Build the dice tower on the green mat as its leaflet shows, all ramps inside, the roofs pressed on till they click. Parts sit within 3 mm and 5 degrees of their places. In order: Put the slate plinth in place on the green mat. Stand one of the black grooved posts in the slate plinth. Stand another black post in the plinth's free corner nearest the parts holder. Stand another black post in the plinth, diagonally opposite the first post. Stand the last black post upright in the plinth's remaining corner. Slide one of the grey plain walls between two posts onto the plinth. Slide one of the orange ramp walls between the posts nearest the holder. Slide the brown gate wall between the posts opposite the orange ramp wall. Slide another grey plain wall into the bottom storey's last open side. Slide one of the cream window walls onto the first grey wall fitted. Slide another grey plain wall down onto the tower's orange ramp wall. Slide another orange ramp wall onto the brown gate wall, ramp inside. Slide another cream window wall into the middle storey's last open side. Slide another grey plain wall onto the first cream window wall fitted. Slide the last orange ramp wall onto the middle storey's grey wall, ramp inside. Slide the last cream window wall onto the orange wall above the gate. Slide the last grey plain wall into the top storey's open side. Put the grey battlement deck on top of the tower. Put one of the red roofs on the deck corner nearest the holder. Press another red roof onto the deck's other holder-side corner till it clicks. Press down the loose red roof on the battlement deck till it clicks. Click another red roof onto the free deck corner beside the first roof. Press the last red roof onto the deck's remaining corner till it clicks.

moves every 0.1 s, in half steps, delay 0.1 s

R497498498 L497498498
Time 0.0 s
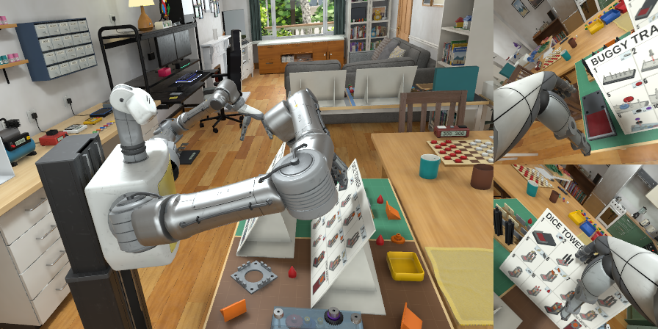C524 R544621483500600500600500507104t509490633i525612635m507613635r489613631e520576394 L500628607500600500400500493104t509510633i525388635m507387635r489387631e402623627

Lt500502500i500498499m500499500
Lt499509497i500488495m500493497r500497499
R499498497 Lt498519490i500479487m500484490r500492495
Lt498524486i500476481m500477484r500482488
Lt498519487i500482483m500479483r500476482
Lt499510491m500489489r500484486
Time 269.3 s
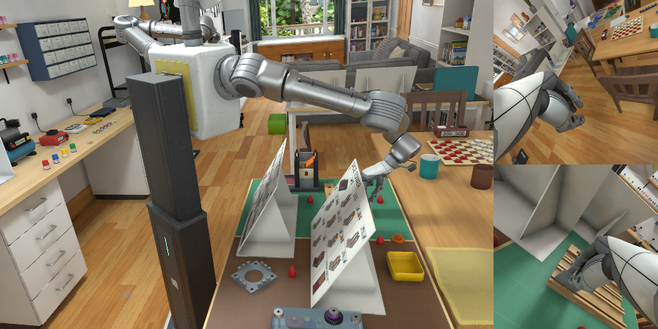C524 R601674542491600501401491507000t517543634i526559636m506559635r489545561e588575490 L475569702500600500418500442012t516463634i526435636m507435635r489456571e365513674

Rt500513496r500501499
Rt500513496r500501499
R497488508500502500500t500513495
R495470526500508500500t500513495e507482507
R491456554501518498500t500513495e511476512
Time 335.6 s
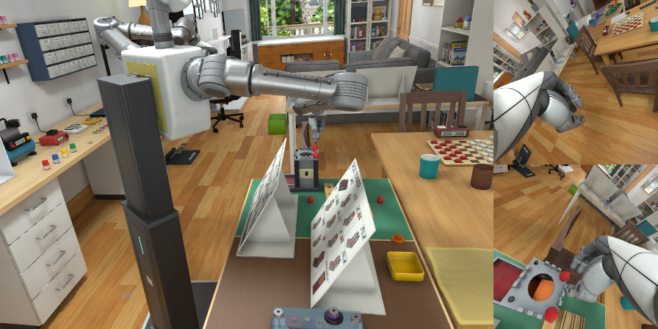C524 R563635610500600494513506599033t515526634i525575635m507575635r489543571e568559503 L451569707500600500418500443012t516463634i526435636m507435635r489456571e341513679

R494488458505440503500
R494498458505440503500
R494512458504440505500
R495520461502444504500
R493520467503450502500
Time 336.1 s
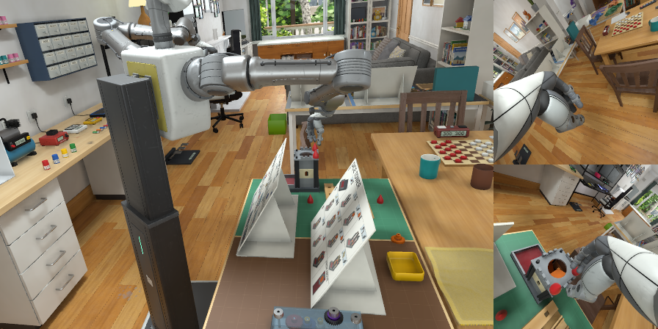C524 R561636599501600498459502591033t515526634i525575635m507575635r489543571e569546500 L451569707500600500418500443012t516463634i526435636m507435635r489456571e341513679

R494518472502460501500
R496512481502476501500
R495506490501488503500
R498502496
hold
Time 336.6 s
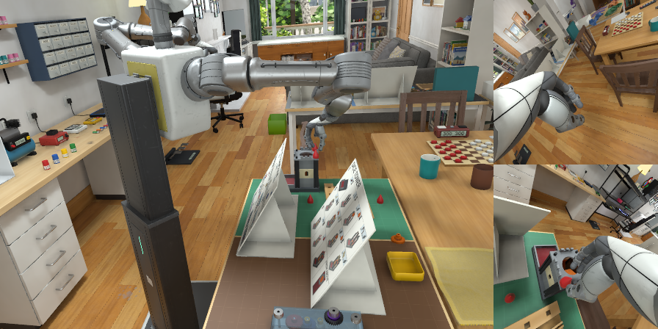C524 R561639595500600500441500581033t515526634i525575635m507575635r489543571e569548499 L451569707500600500418500443012t516463634i526435636m507435635r489456571e341513679

hold
R498506499
R500514500499498497500
R500518500
R500520500
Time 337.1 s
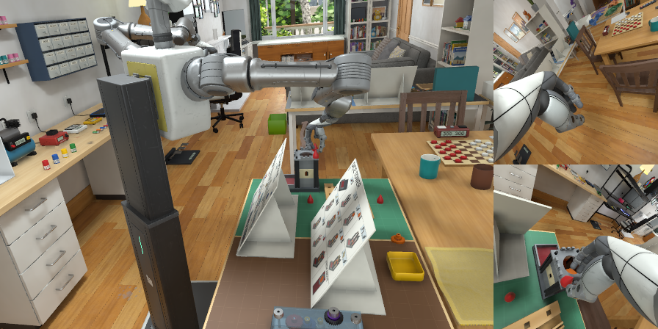C524 R561642596501600500440501580033t515526634i525575635m507575635r489543571e569550501 L451569707500600500418500443012t516463634i526435636m507435635r489456571e341513679

R501522498
R499522497
R497520498
R498516499
R499508497
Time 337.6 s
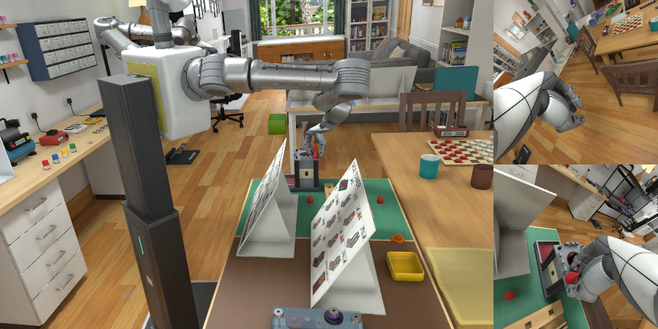C524 R561647596501600500440501580033t515526634i525575635m507575635r489543571e569554502 L451569707500600500418500443012t516463634i526435636m507435635r489456571e341513679

R499502497
hold
Rm500499500
Rt501504500i500496500m500496500
Rt501507500i500493500m500492500
Rt502510500i500490500m500490500
Rt499500500i500501500m501500500
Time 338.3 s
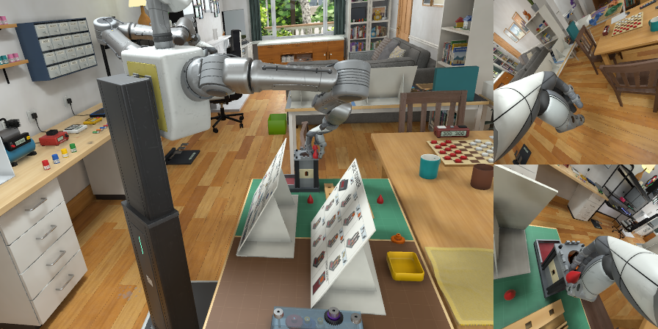C524 R561648596501600500441501580022t515531634i525570635m507569635r489543571e569554502 L451569707500600500418500443012t516463634i526435636m507435635r489456571e341513679

Rt500506498i500499499m500499499r500500498
Rt501514495i499495498m500496497r500500497
Rt501518495i499491498m499492497r500500497
Rt501515495r500500497
R498496499t501515495i499490497m500492497r500500497
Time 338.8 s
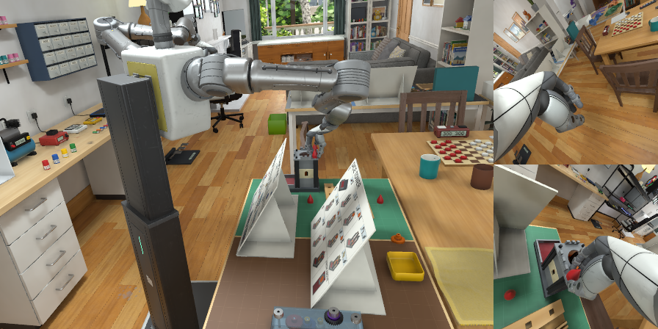C524 R561648596501600500441501580016t516536633i526569635m507567634r489543568e569554502 L451569707500600500418500443012t516463634i526435636m507435635r489456571e341513679

R498494499t501515495r500500497
R498494499t500515496i498490497r500501497
R499494497t500515495r500501497
Rt500515495r500501497
Rt500515495m499493498r500501497
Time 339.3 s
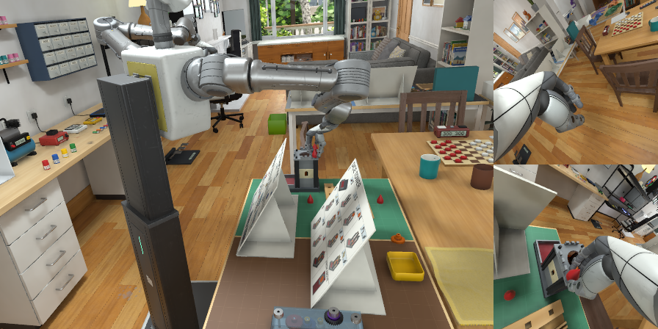C524 R561647596501600500441501580016t516535633i525569635m507566634r489544563e569553502 L451569707500600500418500443012t516463634i526435636m507435635r489456571e341513679

Rt500515495
Rt500515495r500501499
R498498499t500515495r500502499
R498494499t500515495
R498488499t500515495
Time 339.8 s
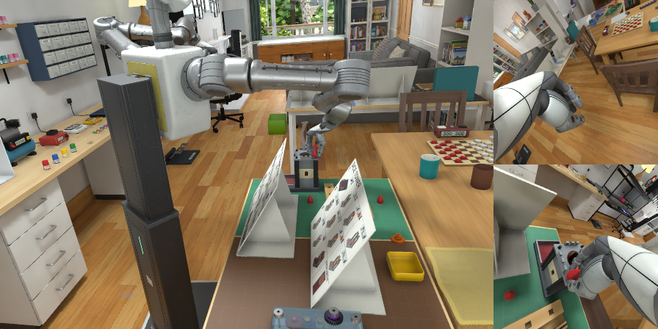C524 R561647596501600500441501580016t516535633i525569635m506566635r489546560e569553502 L451569707500600500418500443012t516463634i526435636m507435635r489456571e341513679

R499486497t500515495
R498488496t500515495
R497492498t500515495
R498496499t500515495
Rt500515495
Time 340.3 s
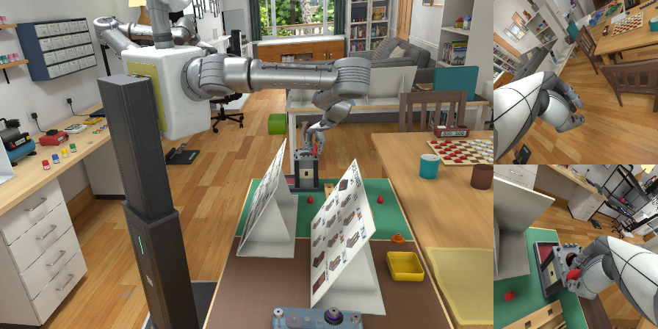C524 R561644596501600500441501580016t516535633i525569635m506566635r489547560e569552501 L451569707500600500418500443012t516463634i526435636m507435635r489456571e341513679

Rt499515495i499490497
Rt499515495
R499500497501500506500t499515495
R501502498502500508500t499515495
R501502498502500508500t499515495
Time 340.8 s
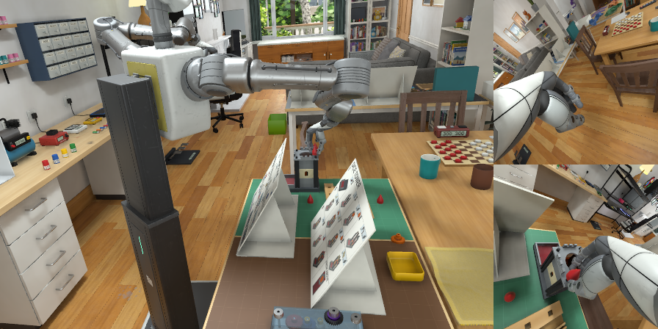C524 R561645596497600500441498580016t516535633i526569635m506566635r489547560e569553501 L451569707500600500418500443012t516463634i526435636m507435635r489456571e341513679

R501500498500500507500t499515495e501502506
R502500497501500506500t499515495
R501500498501500506500t499515495
R499500497t499515495
R501498498500500504500t499515495
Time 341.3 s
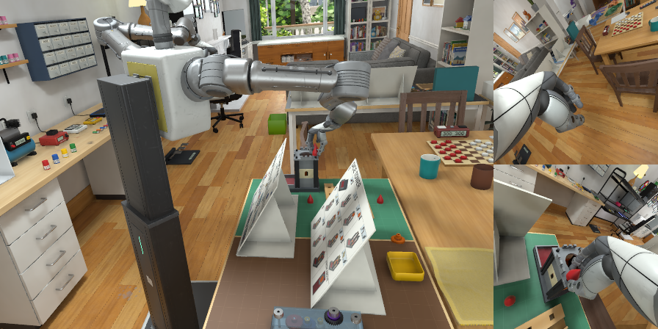C524 R561645596492600501441494580016t516535633i526569635m506566635r489547560e569555501 L451569707500600500418500443012t516463634i526435636m507435635r489456571e341513679

R499500497501500503500t499515495
R499500497t499515495
Rt498515495
Rt498515495
Rt498515495
R499502497t498515495
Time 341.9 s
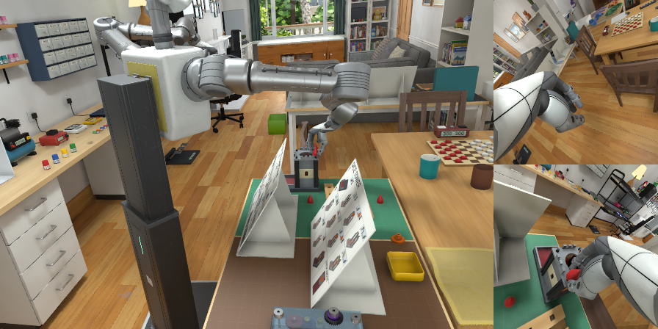C524 R561645596491600501441494580016t516535633i526569635m506566635r489547560e569555501 L451569707500600500418500443012t516463634i526435636m507435635r489456571e341513679

R499506497t498515495
R499512497t498515496
R499514497t498515496
R498508499t498515495i498490497
Rt498515495m500494497
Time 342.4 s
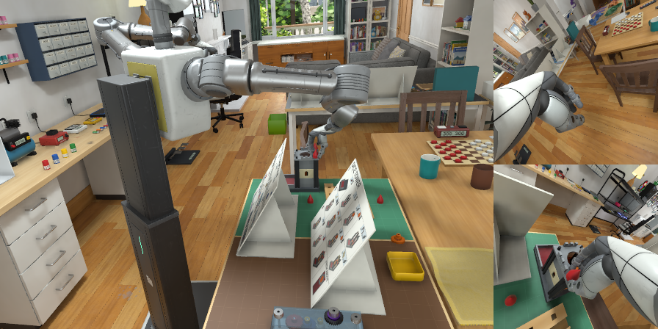C524 R562648596491600501441493580016t516535634i526568635m506566635r489547560e569557502 L451569707500600500418500443012t516463634i526435636m507435635r489456571e341513679

Rt498515495
Rt498515495
Rt498520493i498487496m500492497
Rt501533485i497480493m499485493r500499501
R499500497t502539480i497477491m499482491
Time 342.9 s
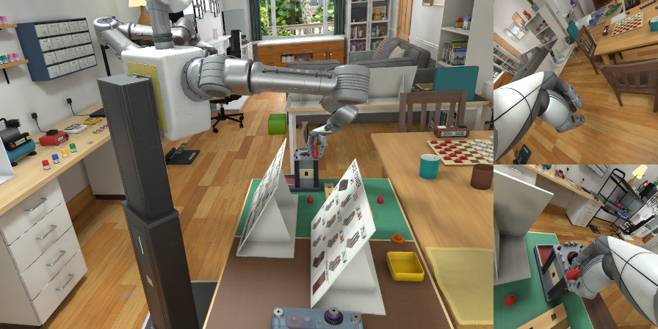C524 R562648596491600501441494580015t516536633i525568635m506565634r489547560e569557502 L451569707500600500418500443012t516463634i526435636m507435635r489456571e341513679

R499504497t503540480i497476490m499481491
R498508499t502539480i496475490
R497510498t502539480r500501499
R498514496t502540480
R499520497t502540480m500482491
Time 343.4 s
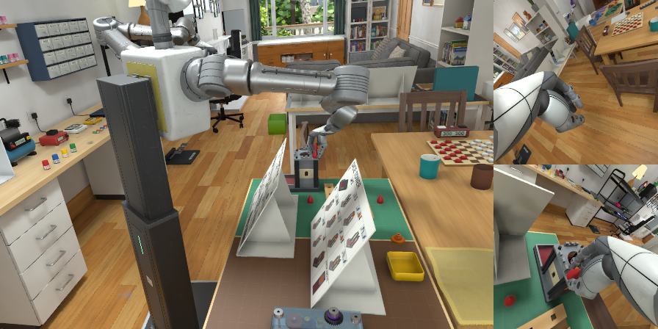C524 R561648596491600502441493580013t516537633i528567635m505564634r489547560e569558502 L450569706500600500418500443012t516463634i526435636m507435635r489456571e341513679

R499524497t502540480
R500524496499502502500t505541478i495479491
Rt505541478
Rt505541478
Rt505540478
Rt505540479m500481491
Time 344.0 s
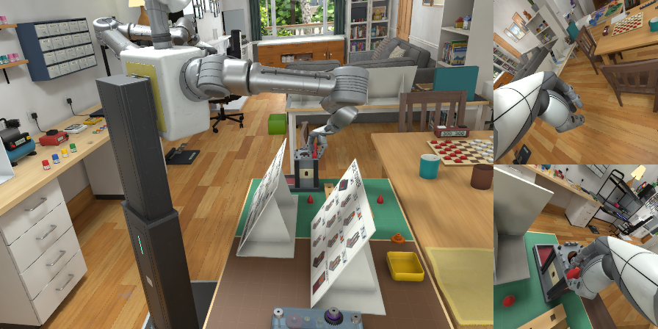C524 R562649596491600502441493581013t516537633i528567635m506564634r489547560e568558502 L450569707500600500418500443012t516463634i526435636m507435635r489456571e341514679

Rt505540479
Rt505540479
Rt505541478
R497526493t505541478
R497528493t505541478
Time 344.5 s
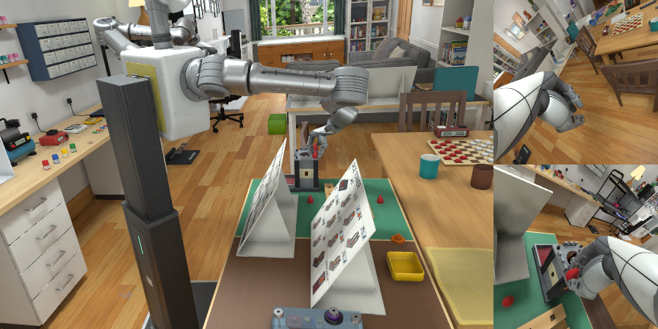C524 R562649596491600503441492581013t516536633i528566634m510564633r489547560e568558502 L450569707500600500418500443012t516463634i526435636m507435635r489456571e341513679

R497530493t505541478
R497532493t505541478
Rt505542478
Rt505542478
Rt505542478
Rt505542478
Rt505542478
R498526492t505542478
R498520492t505542478
R497514493t505541478
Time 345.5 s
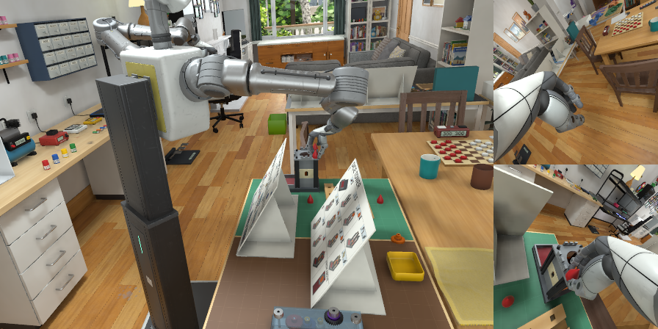C524 R562649596491600503441492581013t516536633i528566634m510564633r489547560e568559502 L450569707500600500418500443012t516463634i526435636m507435635r489456571e341514679

R497508493t505541478
R497504493t505542478
R497498493t504534485i495483494m496484493
Rt501514496i498494498m498494498
R498498496t500499500i500500499m500499500
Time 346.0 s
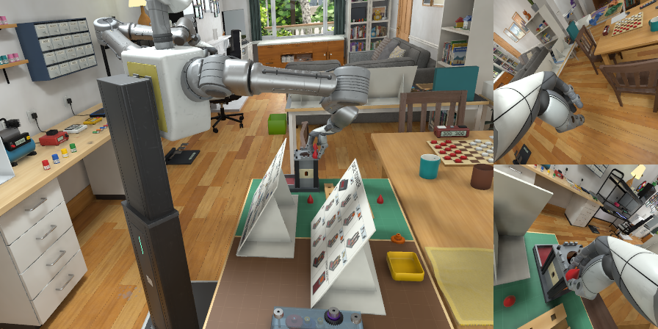C524 R562648596490600502441493581015t516535633i528567635m509565634r489547560e568558501 L451569707500600500418500443012t516463634i526435636m507435635r489456571e341513679

Ri500500499m501500500
R498500499t500500499i500501500m501500499
Rt500501499m501501499
Rt500499499i500502500m501502499
Rt499496500i500505500m500506500r500499503
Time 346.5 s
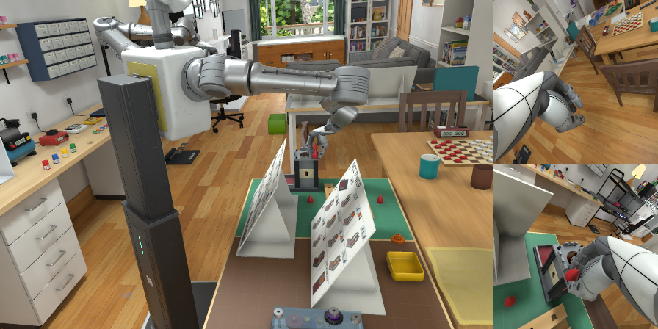C524 R562648596490600502441493581019t516532633i528569635m511567634r489547560e568558501 L451569707500600500418500443012t516463634i526435636m507435635r489456571e341513679

Rt499495501i499505501m499507501r500499505
Ri498503501m497504502r500499506
Rt500499501i498500500m497501501r500499506
R498498499501500498500r500499505
R497498498500500496500m498500500r500498504
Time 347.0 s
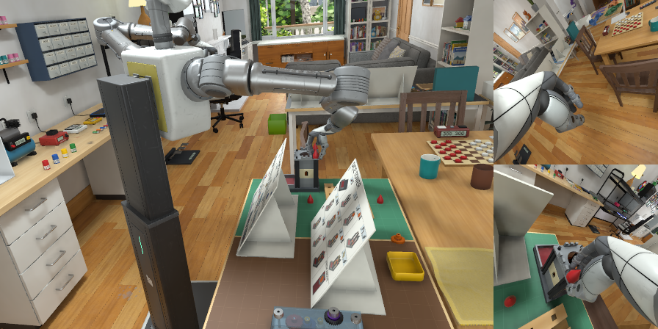C524 R561648596491600502441493581029t515528634i526573635m508573635r489545569e568558501 L451569707500600500418500443012t516463634i526435636m507435635r489456571e341513679

R497498498e503486507
R497496498498500496500e503486507
R496496500499500494500r500500501
R496496500m501500500
R497496498500500496500
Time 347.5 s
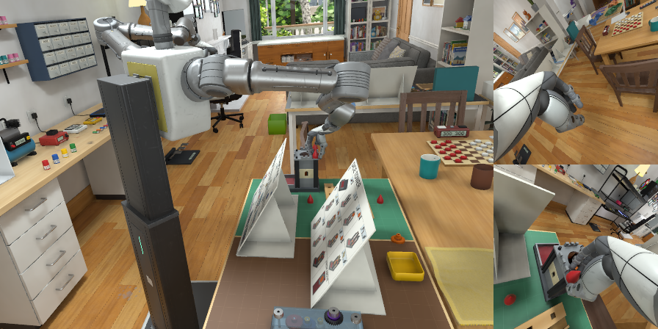C524 R561648596495600501441496581028t515528634i526573635m506573635r489543571e569555502 L451569707500600500418500443012t516463634i526435636m507435635r489456571e341513679

R497496498499500494500
hold
R497498498499500497500
R497498498499500494500
R496496500
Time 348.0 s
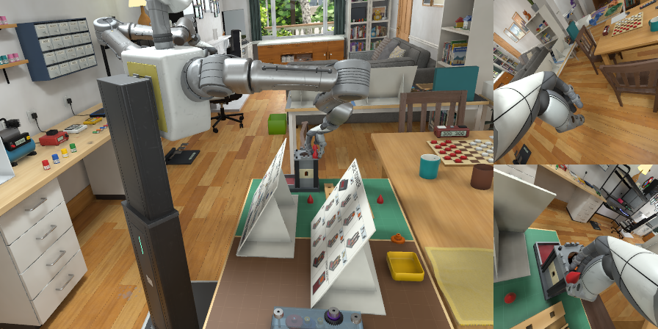C524 R560647596499600500441499581028t515528634i526573635m507573635r489544572e569553502 L451569707500600500418500443012t516463634i526435636m507435635r489456571e341513679

R497496498499500497500
hold
hold
hold
R502500501
Rt500501500m500499500
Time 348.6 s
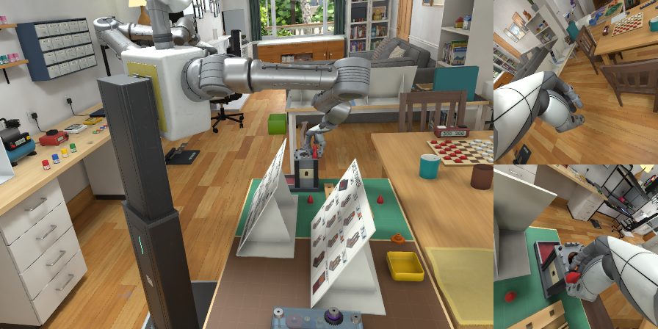C524 R561647596500600500441500581028t515528634i526573635m507573635r489544572e569553502 L451569707500600500418500443012t516463634i526435636m507435635r489456571e341513679

R501500498t501504500i499497500m500496500
R501500498
Rt501504500i500497500m500496500
Rt501503500i500497500m500496500
Rt500499500i500497500m500496500
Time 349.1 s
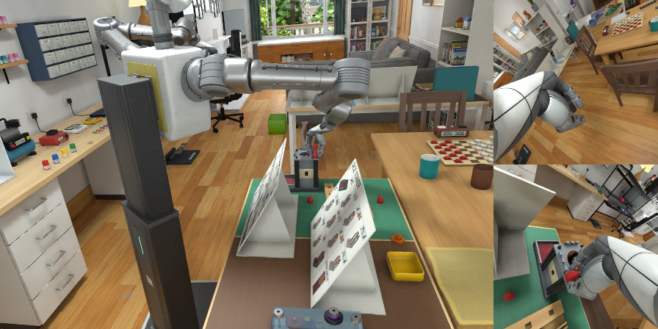C524 R561647596500600500441500581020t516532634i526569635m507567635r489544572e569553502 L451569707500600500418500443012t516463634i526435636m507435635r489456571e341513679

Rt500499500i500501500m499500500
Rt501513497i499496499m499496498r500500498
Rt503526492i498490497m499491496r500500497
Rt503532487i498484495m499485493r500500497
Rt503529487i498484494r500500497
R499506497t503529487i498482494m500485493r500500497
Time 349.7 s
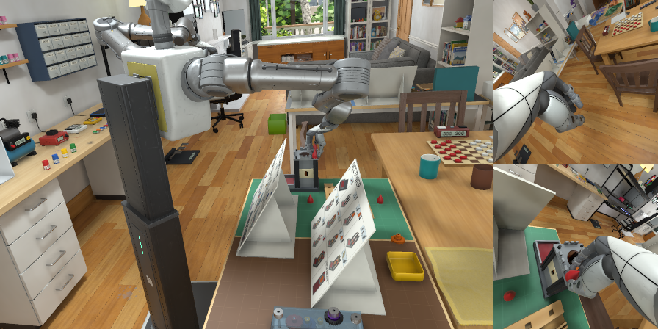C524 R561647596500600500441500581014t516536633i526569635m506565634r489544568e569553502 L451569707500600500418500443012t516463634i526435636m507435635r489456571e341513679

R499512497t502529488i497482494r500500497
R498518496t502529488r500500497
R498522496t502529488r500501497
R498522496t503531487i497484495r500501497
Rt503531487r500501497
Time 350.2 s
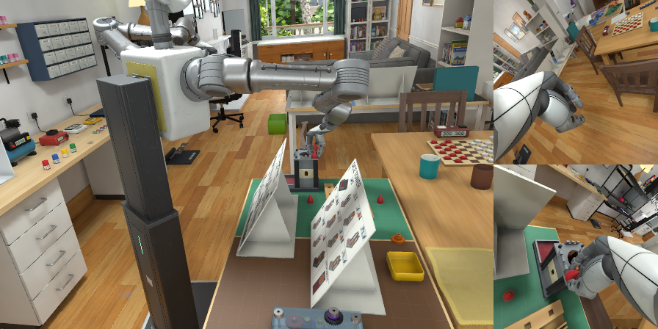C524 R561648596500600500441500581015t516535633i526568635m506565634r489544563e569554503 L450569706500600500418500443012t516463634i526435636m507435635r489456571e341513679

Rt503531487r500501498
R498520496t503531487r500501499
Rt503531487r500502499
Rt503531487
Rt503531487
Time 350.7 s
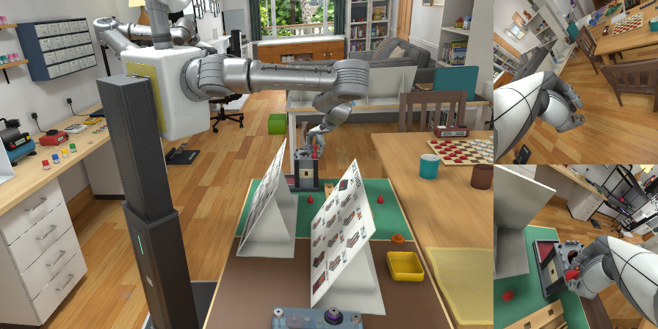C524 R561648597500600500441500581015t516535633i526568635m506565634r489547560e569554503 L450569707500600500418500443012t516463634i526435636m507435635r489456571e341514679

Rt503531487
R498514496t503531487
R498508496t503531487
R498504496t503531487
R498500496t503531487
R496498495t503531487i497484494
R497496498t503531487
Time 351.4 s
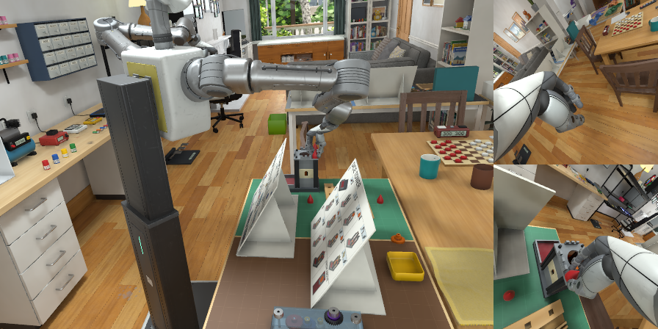C524 R561647596500600500441500581014t516536633i526568635m506565634r489547560e569553502 L451569707500600500418500443012t516463634i526435636m507435635r489456571e341513679

R497494498t503530487
R498494499t503530487
Rt503530487
Rt503530487
Rt503530487
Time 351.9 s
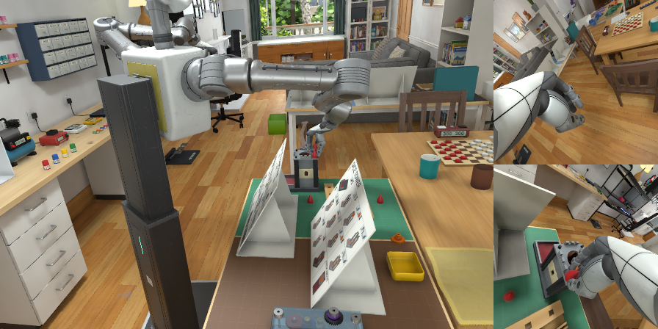C524 R561647596500600500441500581014t516536633i526568635m507565635r489547560e569553502 L451569707500600500418500443012t516463634i526435636m507435635r489456571e341513679

Rt503530487
Rt503530487
R499502497t503530487
R499504497t502520493i498490497m500490496
Rt500505499i499498499m500498499
Rt500499500i500501500m500501500
hold
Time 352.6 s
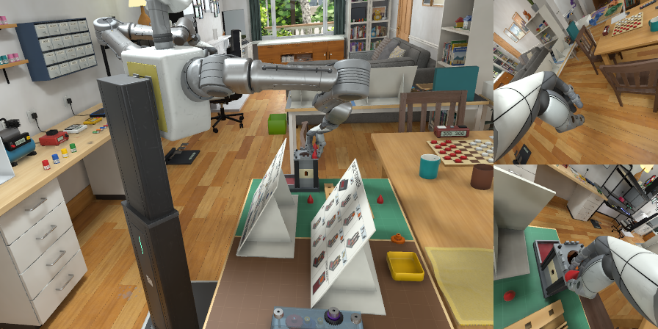C524 R561647596500600500441500581018t516534634i527569635m507566635r489547560e569553502 L451569707500600500418500443012t516463634i526435636m507435635r489456571e341513679

Ri500501500m500501500
Rt500500499m500501500
Rt500497500i500504500m500504500
Rt499493500i499507500m500509500r500498504
Rt499493500i499505500r500497507
Rt499496501i499501500m500504501r500497507
R498490499r500499506
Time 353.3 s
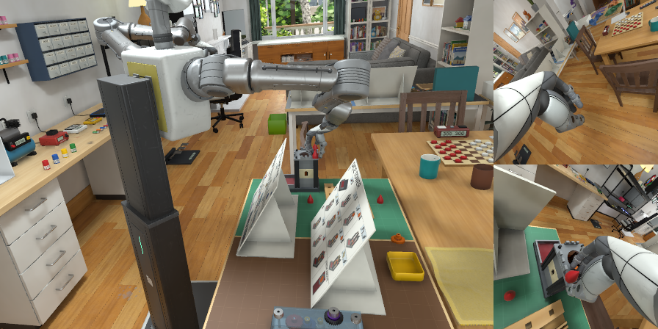C524 R561647596500600500441500581033t515526634i526576635m507575635r489544567e569554502 L451569707500600500418500443012t516463634i526435636m507435635r489456571e341513679

R498466499r500500504
R503442495t500498500i500502500m500502500e500462488
R519432486500506500500
R542438472500512500500r500500501
R572464451500520500500
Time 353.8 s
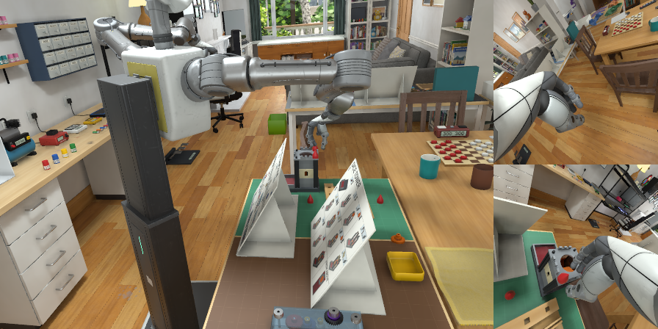C524 R566634593500600500445501583036t514524634i525577635m507577635r489544571e568545497 L451569707500600500418500443012t516463634i526435636m507435635r489456571e341513679

R598488437500526500500
R608500432500528500500e490496465
R606506435500528500500e494500477
R601522437500526500500e494510484
R594542439500524500500
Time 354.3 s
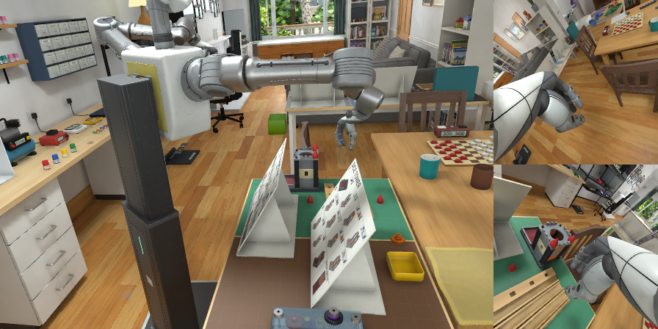C524 R593635577500600500467500594037t514524634i525577635m507577635r489544571e565544487 L451569706500600500418500443012t516463634i526435636m507435635r489456571e341513679

R583566446500522500500
R573588454498520499500
R565600459499518497500
R557602463499516497500e502574534
R550600468499514497500e499576542
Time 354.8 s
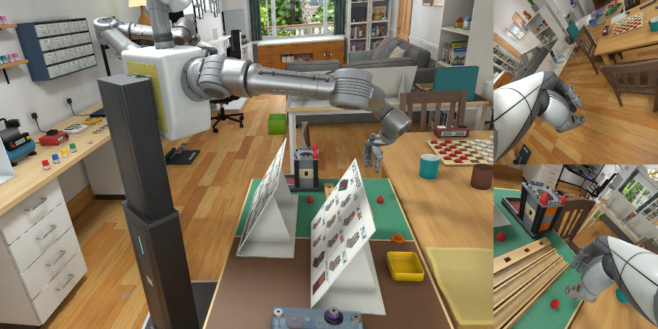C524 R613658564499600500485500599037t514524634i525577635m507577635r489544571e565561491 L451569706500600500418500443012t516463634i526435636m507435635r489456571e341513679

R540590476499512497500e497574546
R519568486
R503544495
R497520501
hold
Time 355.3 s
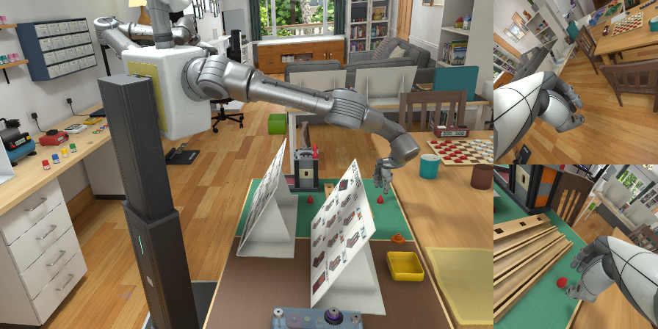C524 R619674561499600500490500600037t514524634i525577635m507577635r489544571e564574498 L451569706500600500418500443012t516463634i526435636m507435635r489456571e341513679

hold
hold
hold
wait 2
R497496501
hold
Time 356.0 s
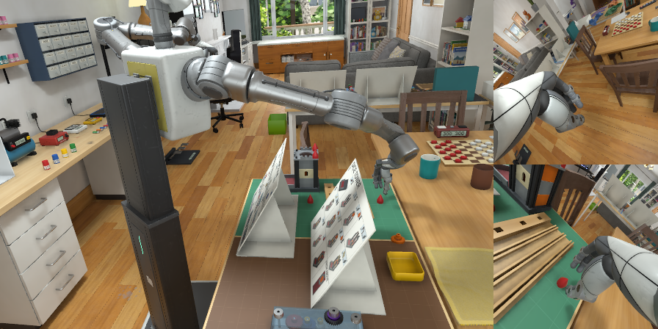C524 R619674561500600500490500600037t514524634i525577635m507577635r489544571e564574498 L451569707500600500418500443012t516463634i526435636m507435635r489456571e341513679

hold
R497508501
R498516503
R498522503
R496526502
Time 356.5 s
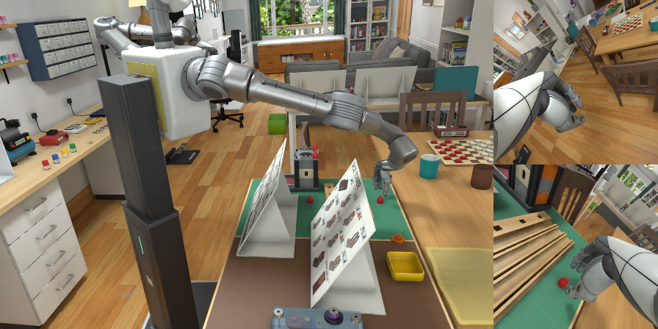C524 R619677562500600500490500599037t514524634i525577635m507577635r489544571e564577500 L451569707500600500418500443012t516463634i526435636m507435635r489456571e341513679

R496530500
R498532499
R498532499
R497528501
R498516499
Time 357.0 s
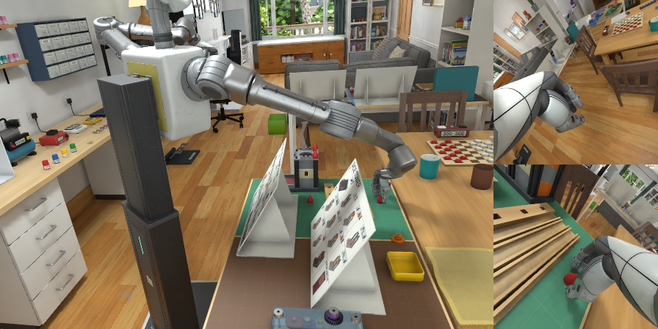C524 R619686562499600500490500600037t514524634i525577635m507577635r489544571e562584506 L451569707500600500418500443012t516463634i526435636m507435635r489456571e341513679

hold
hold
Rt500503500i500498500m500498500
Rt501506500i500495500m500494500
Rt501509500i500492500m500491500
Rt502510500i500490500m500490500
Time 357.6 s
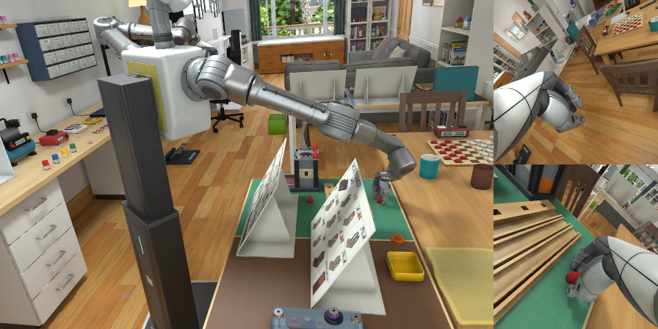C524 R619687562500600500490500600029t515529634i525574635m507573636r489544571e562585506 L451569707500600500418500443012t516463634i526435636m507435635r489456571e341513679

Rt501504500i500495500m500494500
Rt500499500i500500499
Rt501508497i499496498m500497498r500500499
Rt502517495i499493498m500494497r500500497
R497496498t502516495
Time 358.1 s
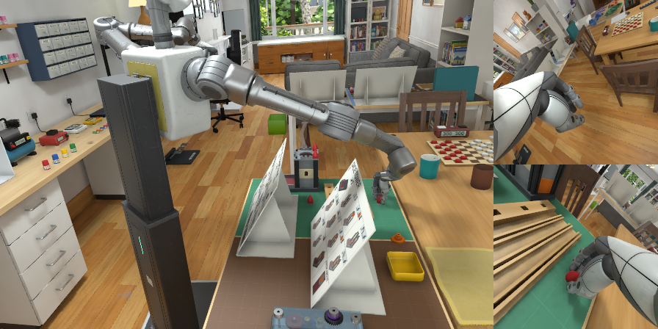C524 R619687562500600500490500600018t516533634i525568635m507566635r489544571e562585506 L451569707500600500418500443012t516463634i526435636m507435635r489456571e341513679

R498486499t501514496i499493498r500500497
R498476499t501513496r500500497
R498480499t501513496r500500497
Rt501514496r500500497e502492504
Rt501514496i499493498m500494497r500501497
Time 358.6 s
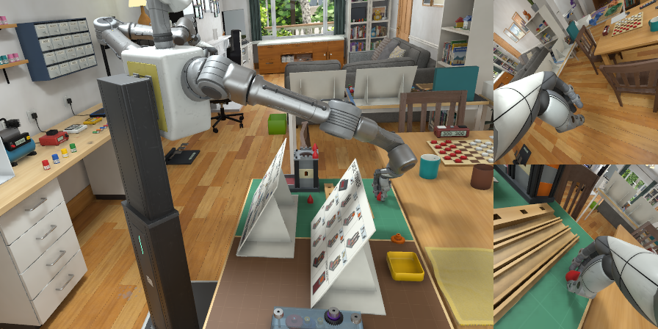C524 R619684562500600500490500600017t516534634i526568635m507566635r489544565e563582504 L451569706500600500418500443012t516463634i526435636m507435635r489456571e341513679

Rt501515496i499492498r500501497
R496494500t501515495m499493497r500501497
R491474503500496500500t501516495r500501498
R485450512501492498500t501516495
R472424529501482498500t501517494i498491497r500501499
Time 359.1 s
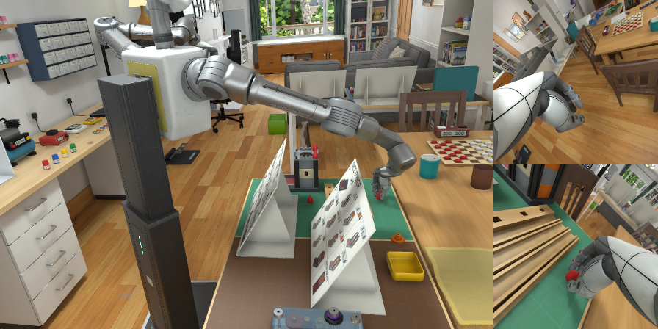C524 R618680562500600500488500599017t516534634i526568635m506566635r489546561e564577501 L451569707500600500418500443012t516463634i526435636m507435635r489456571e341513679

R460408543500472500500t501518494m500492497e517436492
R454400549500466500500t502519494i498490497e516434498
R453398551500466500500t501519494e513440501
R453398551501466503500t501519494e512448510
R453398551501466503500t501519494
